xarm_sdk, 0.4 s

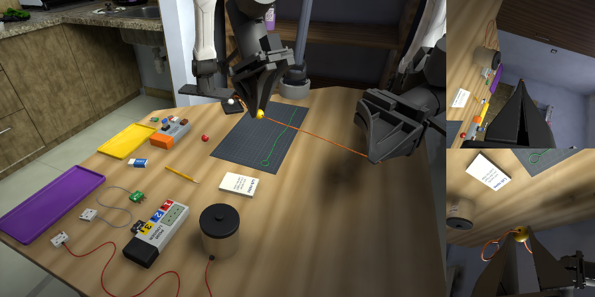R 412 -23 150, 36 42 -83, -85 52 -10, 19. L 521 180 164, 72 -68 -17, 15 -8 98, 0. Camera 864 91 411, -73 -31 -60, -36 93 -4
right.set_servo_cartesian([411.6, -22.6, 150.4, -173.3, 33.0, -117.8])
right.set_gripper_position(218)
left.set_servo_cartesian([520.6, 179.8, 164.4, 99.8, 2.4, 47.1])
left.set_gripper_position(0)

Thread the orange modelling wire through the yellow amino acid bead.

right.set_servo_cartesian([411.6, -22.6, 150.4, -173.2, 33.0, -117.8])
right.set_gripper_position(204)
left.set_servo_cartesian([520.7, 179.9, 164.5, 99.7, 2.4, 47.2])
